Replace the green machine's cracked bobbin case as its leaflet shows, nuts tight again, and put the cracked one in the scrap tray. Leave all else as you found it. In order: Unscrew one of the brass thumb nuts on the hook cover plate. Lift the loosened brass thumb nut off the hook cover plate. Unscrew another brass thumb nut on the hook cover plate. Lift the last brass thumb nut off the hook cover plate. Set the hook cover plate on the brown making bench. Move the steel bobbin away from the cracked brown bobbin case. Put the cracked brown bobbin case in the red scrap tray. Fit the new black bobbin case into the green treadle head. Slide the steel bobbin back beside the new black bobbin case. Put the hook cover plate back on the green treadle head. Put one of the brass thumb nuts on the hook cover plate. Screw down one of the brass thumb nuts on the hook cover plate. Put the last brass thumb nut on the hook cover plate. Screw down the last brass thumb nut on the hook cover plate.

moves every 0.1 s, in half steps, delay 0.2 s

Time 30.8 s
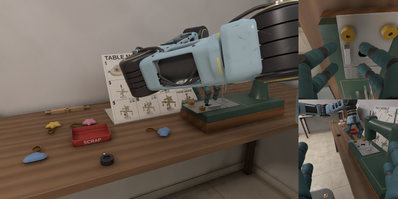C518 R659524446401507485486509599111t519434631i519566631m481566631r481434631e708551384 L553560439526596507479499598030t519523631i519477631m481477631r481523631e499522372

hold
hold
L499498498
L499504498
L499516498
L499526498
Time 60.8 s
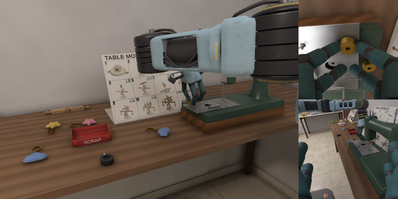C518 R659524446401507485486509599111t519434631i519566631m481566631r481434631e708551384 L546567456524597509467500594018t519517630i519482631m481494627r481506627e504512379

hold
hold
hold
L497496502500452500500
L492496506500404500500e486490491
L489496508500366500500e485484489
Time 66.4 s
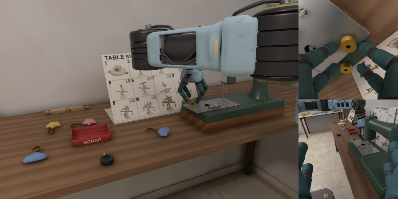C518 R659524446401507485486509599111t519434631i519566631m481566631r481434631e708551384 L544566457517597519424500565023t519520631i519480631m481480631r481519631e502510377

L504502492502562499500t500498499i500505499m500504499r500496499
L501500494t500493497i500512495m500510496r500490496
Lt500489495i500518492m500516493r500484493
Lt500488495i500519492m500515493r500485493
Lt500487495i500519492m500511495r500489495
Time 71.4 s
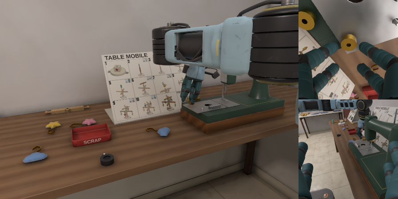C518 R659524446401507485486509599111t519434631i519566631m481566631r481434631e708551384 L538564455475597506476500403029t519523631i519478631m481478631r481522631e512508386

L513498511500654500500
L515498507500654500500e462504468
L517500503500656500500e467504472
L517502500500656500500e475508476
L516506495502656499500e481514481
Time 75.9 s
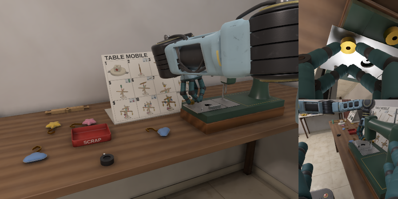C518 R659524446401507485486509599111t519434631i519566631m481566631r481434631e708551384 L545565451519597482568500573021t518518631i519481631m481492628r481507628e516515387

L489494491500594500500t500504500i500497500m500489503r500512503
L486492491500630500500t500501500i500499500m500491503r500510503
L484492492500646500500m500494502r500507502
L481494494500652500500m500496501e526478516
L482496499500654500500e514476509
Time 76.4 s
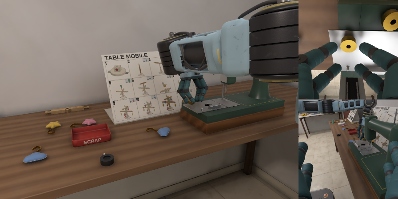C518 R659524446401507485486509599111t519434631i519566631m481566631r481434631e708551384 L542564450506597475597500522030t518523631i519477631m481480630r481520631e521513389

L480498503500656500500
L482498506500656500500r500501500
L484498509500656500500
L488498511500656500500
L493498515500656500500e464488481
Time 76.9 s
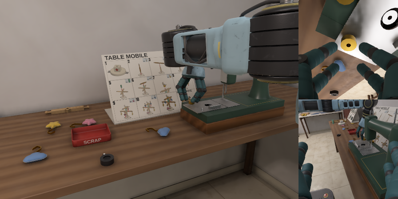C518 R659524446401507485486509599111t519434631i519566631m481566631r481434631e708551384 L538564452481597483566500425029t518523631i519477631m481478631r481522631e520510389

L496498515500654500500e460488479
L499498516500654500500e455484476
Re502504503 L503500515501654502500
L508500514500656500500
L511496512500656500500
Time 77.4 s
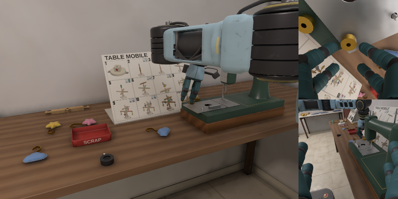C518 R659524446401507485486509599111t519434631i519566631m481566631r481434631e708551384 L538564456476597509466500406029t518523631i519477631m481478631r481522631e511507385

L513500508500656500500
L515500504500654500500
L516502501500654500500
L516502498502654499500
L516504495502656499500
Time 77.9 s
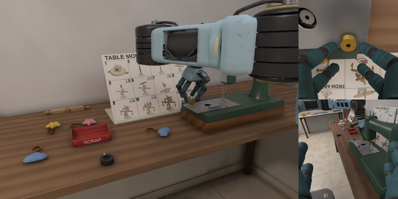C518 R659524446401507485486509599111t519434631i519566631m481566631r481434631e708551384 L542564458499597525400500496029t518523631i519477631m481478631r481522631e503508379

L516504491502656499500t500495500i500505500m500505500r500495500e498512497
L513506488502656499500e507510502
L511506485502648499500t500494500i500505500e516506515
L508504487502608499500t500495500i500505500m500505500r500495500e516506515
L504502492502562499500t500497499i500504499m500503499r500497499e511506509
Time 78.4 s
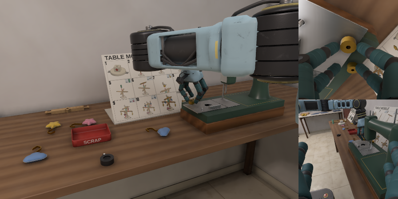C518 R659524446401507485486509599111t519434631i519566631m481566631r481434631e708550384 L545565457520597515439500580021t518518631i519481631m481482631r481518631e503510378

L502498496502526499500t500492497i500512496m500510497r500490497
Lt500488494i500519492m500515493r500484493
Lt500487494i500520491m500516493r500484493
Lt500486495i500521491m500512495r500488495
L500498497
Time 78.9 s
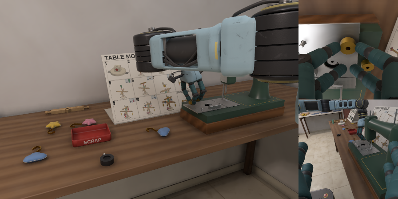C518 R659524446401507485486509599111t519434631i519566631m481566631r481434631e708551384 L545566456524597509463500593018t518516630i519482631m481494627r481506627e504511379

L497498500500474500500
L495498504500428500500
L491498509500386500500t500489496i500518493m500505498r500495498
L487498509500360500500t500490496i500516494m500503498r500497498e490488493
L485498506500350500500t500489496i500518493m500505497r500495497e496484498
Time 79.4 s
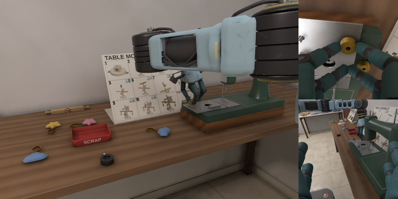C518 R659524446401507485486509599111t519434631i519566631m481566631r481434631e708551384 L545566457520597516437500578017t518516631i519483631m481494627r481506627e503511378

L482498503502346499500t500487495i500520492m500507496r500493496e504486505
L481498501502344499500m500508496r500492496e514490512
Re501500502 L480498497503344500500e524490522
L482498493501344502500e534492530
L483498490501344502500e541498532
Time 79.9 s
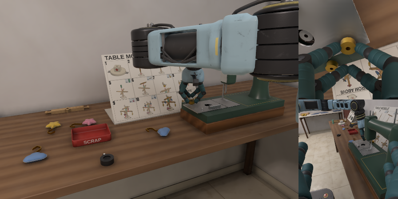C518 R659524446401507485486509599111t519434631i519566631m481566631r481434631e708550384 L541566458496597525401500485017t518516631i519483631m481494627r481506627e503508379

Re500502503 L485498486500344500500e546500536
L488498484500344500500e550504535
L491498481500344500500e552506534
L495496479501344502500e551504532
L499498478501344502500
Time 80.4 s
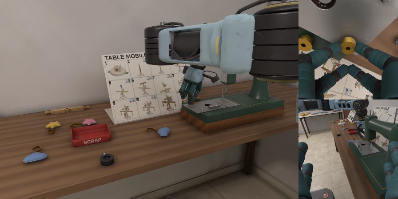C518 R659524446401507485486509599111t519434631i519566631m481566631r481434631e708550384 L538566455476597508466500406017t518516631i519483631m481494627r481506627e512508385

L502498479501344502500
L506496481500344500500
L510496483500344500500
L514496485498344501500e532508514
L516498488498344501500
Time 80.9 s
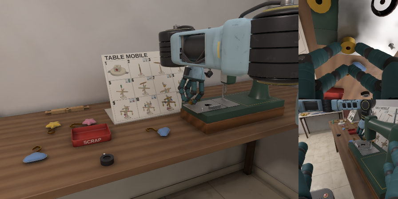C518 R659524446401507485486509599111t519434631i519566631m481566631r481434631e708551384 L539566451482597483567500426017t518517631i519483631m481494627r481506627e520511390

L516496491500344500500
L516496495501344502500
L517496500500344500500
L515498504500346500500e465518479
L512500503499370498500e464512481
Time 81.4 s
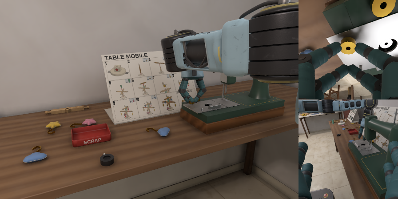C518 R659524446401507485486509599111t519434631i519566631m481566631r481434631e708551384 L543565450506597475597500524017t518516631i519483631m481494627r481506627e520514389

L507498502499416498500e476506488
L502496499
L502492499
L500492497500496500500t501488496i500517493m500505498r500495498
Lt501492498i500511496m500499501r500501501
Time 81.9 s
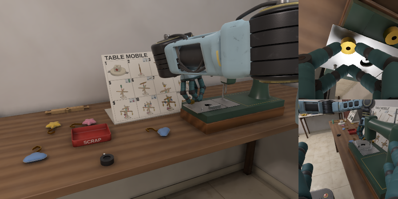C518 R659524446401507485486509599111t519434631i519566631m481566631r481434631e708551384 L545565451519597482568500573017t518516631i519483631m481494627r481506627e515515387

Lt500494498i500509497m500498501r500502501
L498498497m500498501
hold
Lr500501500
L498498497500508500500
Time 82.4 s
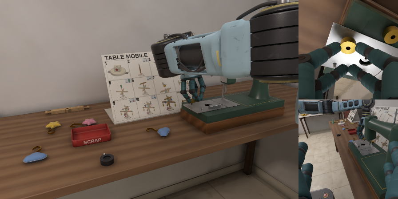C518 R659524446401507485486509599111t519434631i519566631m481566631r481434631e708551384 L545564451519597482568500574018t518517631i519483631m481492628r481508628e515515387

L495496494500546500500
L491496491500588500500
L486494491500622500500t500493498i500511496m500501500r500499500
L484494492500638500500t500491497i500513495m500503499r500497499
L482492493500646500500t500490497i500515494m500505498r500495498
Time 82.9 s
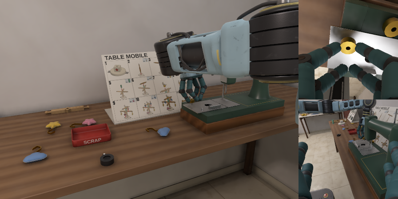C518 R659524446401507485486509599111t519434631i519566631m481566631r481434631e708551384 L543564451512597477590500544018t518517631i519483631m481492628r481509628e519513389

L483492497500648500500t500489496i500517493m500506497r500494497e518482507
L481492501500648500500t500488496i500519493m500507497r500493497e504480502
L484494505500648500500t500487495i500520492m500508496r500492496e493482498
L486494508500648500500m500507496e482484493
L488494511500646500500i500519492m500506497r500493497e475486489
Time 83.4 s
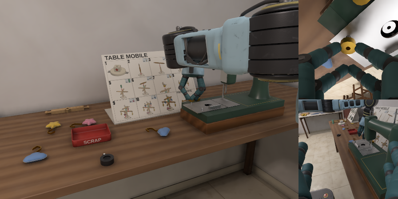C518 R659524446401507485486509599111t519434631i519566631m481566631r481434631e708550384 L540563451487597478585500447017t518516631i519483631m481494627r481506627e522510390

L489494513500646500500t501488495r500494497e465486483
L492494513500646500500e461488481
L496492515500646500500e458488476
L502494516500646500500e458486476
L502494526500638500500t500487495i500520491m500507496r500492496
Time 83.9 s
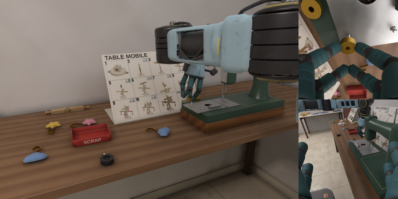C518 R659524446401507485486509599111t519434631i519566631m481566631r481434631e708550384 L537562454474597500500500400017t519516631i519483631m481494627r481506627e515507387

L500494537500630500500
L499494546500624500500
L500498547500618500500
L499508540500602500500
L498520531502582499500
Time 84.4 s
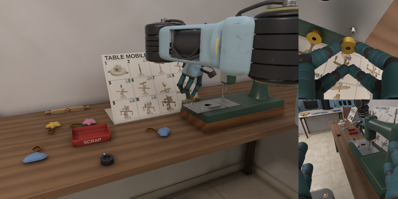C518 R659524446401507485486509599111t519434631i519566631m481566631r481434631e708551384 L538561462484597520421500439017t519516631i519483631m481494627r481506627e510506384

L499530518502554499500
L499532508503530500500t500490497i500516494m500506498r500494498
L498526501t500497499i500505498m500502499r500498499
L500516497t500501500i500499500m500499500r500501500
Lt500503500i500497500m500497500r500503500
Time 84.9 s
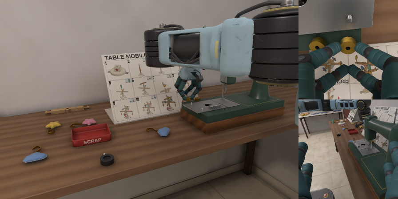C518 R659524446401507485486509599111t519434631i519566631m481566631r481434631e708551384 L538566467493597525404500473018t519517631i519483631m481494627r481506627e510510384

Lt500505500i500495500m500495500r500505500
Lt500506500i500494500m500489502r500511502
L499500498t500504500i500496500m500488503r500512503
Li500499500m500489503r500510503
Lr500507502
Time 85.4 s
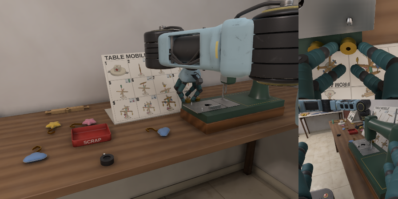C518 R659524446401507485486509599111t519434631i519566631m481566631r481434631e708551384 L538567467493597525404500473030t519523631i519476631m481485629r481515629e510510384

L499488498m500496501e502486503
L499468496500502500500m500497501e501480502
L509458489497518500500t500499500i500502500m500501500r500499500e497478500
L524462475492544499500t500494499i500509498m500508498r500492498
L539476462486570498500t500499500i500502500m500502500r500499500
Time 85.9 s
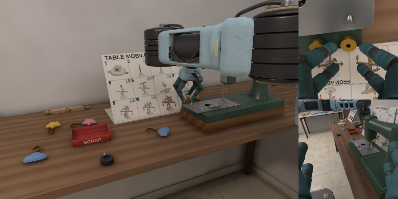C518 R659524446401507485486509599111t519434631i519566631m481566631r481434631e708550384 L539564467493597525403500475030t519523631i519477631m481478631r481522631e509508383

L552484452483590500500t500494499i500509498m500509498r500492498
L557490446481600501500t500498501i500500501m500499501r500501501
L559492442481604504500t500496499i500506499m500505499r500495499
L560494439482604506500t500501500i500498501m500498501r500503501e513494511
L560494436483604510500t500501500m500498501r500502501e517492513
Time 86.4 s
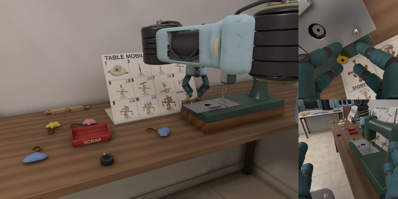C518 R659524446401507485486509599111t519434631i519566631m481566631r481434631e708551384 L550560457505599513408499539017t519517631i519484630m481484630r481516630e508507383

L561494434484606512500e515486511
L559494432485606513500
L548494443489588513500
L531496460493556508500m500499500
hold
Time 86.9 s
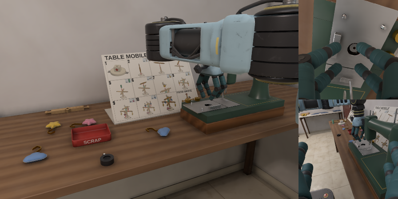C518 R659524446401507485486509599111t519434631i519566631m481566631r481434631e708551384 L560560445502600502449499586020t519519631i519482631m481482631r481518631e511505385

hold
hold
hold
L499518498
L499538498
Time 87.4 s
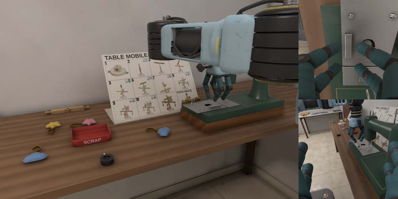C518 R659524446401507485486509599111t519434631i519566631m481566631r481434631e708551384 L562559443500600500460500592020t519519631i519482631m481482631r481518631e512505385

L498548497
L498544497t500496500i500505500m500505500r500495500
L498530497
L499518498t500495500i500505500m500505500
Lt500495500i500505500m500505500r500495500
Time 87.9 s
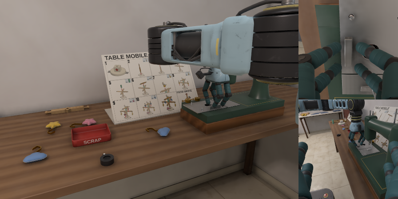C518 R659524446401507485486509599111t519434631i519566631m481566631r481434631e708551384 L562567443500600500460500592015t519516631i519485631m481484631r481516631e512509385

Lt500496500i500505500m500505500r500495500
Lt500495500i500500499m500502500r500495500
Lt500494498i500510496m500510496r500490496
Lt500482490i500529483m500529483r500472483
Lt500472481i500543467m500542466r500460467
Lt500470479i500545462m500544462r500457463
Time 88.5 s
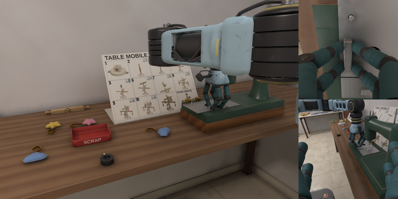C518 R659524446401507485486509599111t519434631i519566631m481566631r481434631e708551384 L562568443500600500460500591006t519511631i519488631m481488631r481511631e512509385

Lt500471480r500458464
L499492496
L499484496
L499470498
L499458498
L503454488
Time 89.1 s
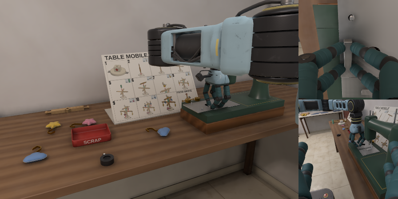C518 R659524446401507485486509599111t519434631i519566631m481566631r481434631e708551384 L562566443500600500460500591005t519510630i519489631m481489630r481510630e512509385

L512456469
L524468441e482480489
L537480411
L546492390
L552496378
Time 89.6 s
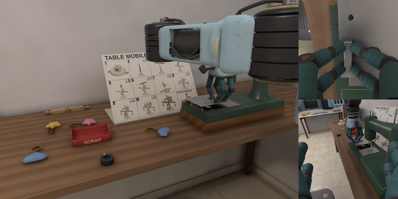C518 R659524446401507485486509599111t519434631i519566631m481566631r481434631e708551384 L566559434500600500460500591005t519510630i519489631m481489630r481510630e509505383

L553498372
L555500371
L544518391
L528548430e500520500
L511576467e503528500
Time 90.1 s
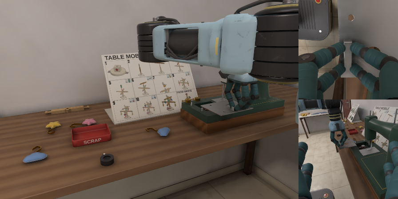C518 R659524446401507485486509599111t519434631i519566631m481566631r481434631e708551384 L576560412500600501460499591005t519510630i519489631m481489630r481510630e506506381

L501590492
L499594498
L497592500
L497578502
L495558504
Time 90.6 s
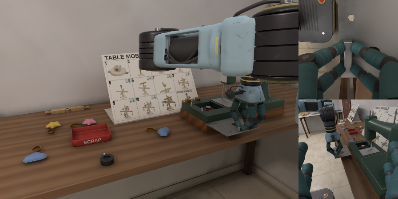C518 R659524446401507485486509599111t519434631i519566631m481566631r481434631e708551384 L577577409500600500460501591004t519510630i519489631m481489630r481510630e506513381

L494538505t500485492i500526485m500526485r500475485
L497522502t500499500i500499500m500500501r500501500
Lt500502500i500498500m500498500r500502500
Lt500504500i500496500m500496500r500504500
Lt500504499i500496499m500496499r500504499
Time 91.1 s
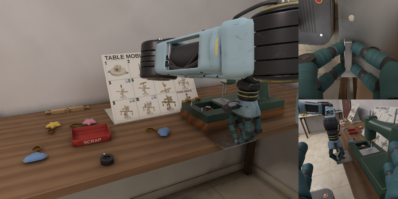C518 R659524446401507485486509599111t519434631i519566631m481566631r481434631e708551384 L577585410500600500460500592009t519512630i519487631m481487631r481512631e507517380

Lt500503500i500497500r500503500
Li500497500r500503500
Lt500502501m500498500
L499494498t500502501r500502501
L499466498t500502501
L499434498i500499500r500502500
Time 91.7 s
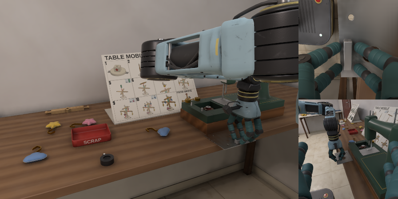C518 R659524446401507485486509599111t519434631i519566631m481566631r481434631e708551384 L577585410500600500460500591018t519517631i519482631m481483631r481517631e507517381

L498410497r500501500
L499400498t500497500i500503500m500503500r500497500
L494402509500496500500t500494498i500509497m500508497r500490497
L489410525502490496500t500497500i500503500m500503500r500497500
L474436563506472488500t500492497i500511496m500511496r500489495
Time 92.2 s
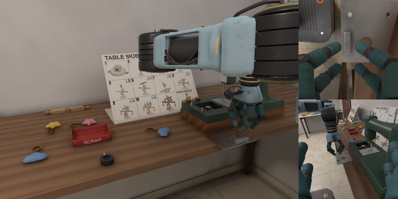C518 R659524446401507485486509599111t519434631i519566631m481566631r481434631e708551384 L576570410500600501459500591015t519515631i519484630m481485630r481515631e506510381

L461462603512456479500t500502501i500498501m500497501r500502501e481492484
L449482631517444475500t500502501m500498502e480500483
L443490643520440473500e485506486
L440494645524436475500e491508491
L440496642526436478500i500499501
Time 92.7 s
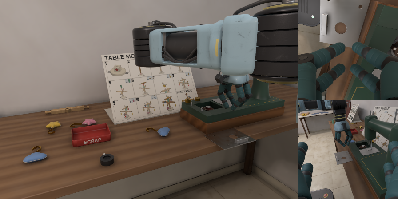C518 R659524446401507485486509599111t519434631i519566631m481566631r481434631e708551384 L570561430511599509436500576012t519514631i519486630m481486631r481513630e503508378

L446508623525444484500
L457520598521456487500
L472522560514472492500
hold
hold
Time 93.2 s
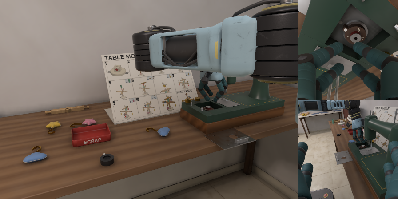C518 R659524446401507485486509599111t519434631i519566631m481566631r481434631e708551384 L561563454516595527413501550013t519515631i519485631m481486631r481514631e504511379

L498502501504498499500
L499500498
hold
hold
L499510498
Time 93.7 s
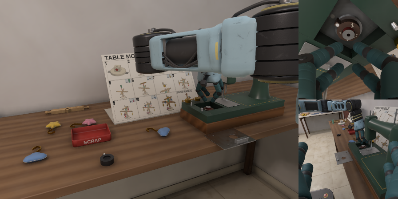C518 R659524446401507485486509599111t519434631i519566631m481566631r481434631e708551384 L560564455516594530412500547013t519515631i519485631m481486631r481514631e504512378

L499518498
L499524498
L499522498
L500516497
L500512497t500495500i500505500m500506500r500496500
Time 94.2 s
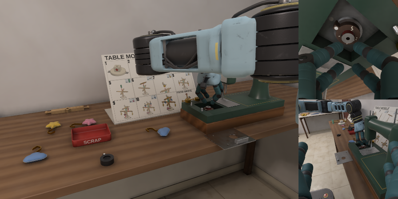C518 R659524446401507485486509599111t519434631i519566631m481566631r481434631e708551384 L560567455516594530412500547013t519515631i519485631m481486631r481514631e504513378

L500508497
Lt500495500i500505500m500506500r500496500
L499502498t500495500i500505500m500506500r500496500
Lt500495500i500505500m500505500r500496500
Lt500495500i500505500r500496500
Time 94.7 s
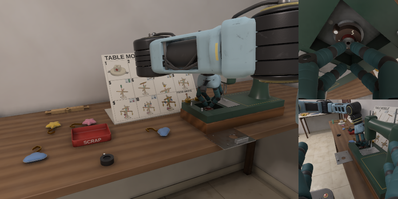C518 R659524446401507485486509599111t519434631i519566631m481566631r481434631e708551384 L560569455516594530412500547002t519509631i519490631m481492631r481510631e504514378

Lt500500499i500501499r500496500
Lt500496498i500506498m500505498r500497499
Lt500492496i500512495m500511495r500491496
Lt500488494i500517491m500517491r500486492
Lt500487494i500519491m500517491r500485492
L499498498
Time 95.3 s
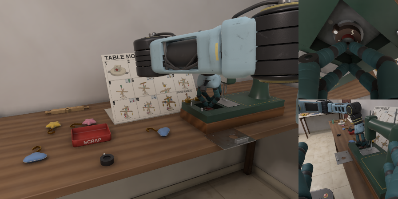C518 R659524446401507485486509599111t519434631i519566631m481566631r481434631e708551384 L560569455516594530412500547001t519508631i519490632m481496631r481507631e504514378

L499492498
L499482498
L500468497
L503460488
L509462471
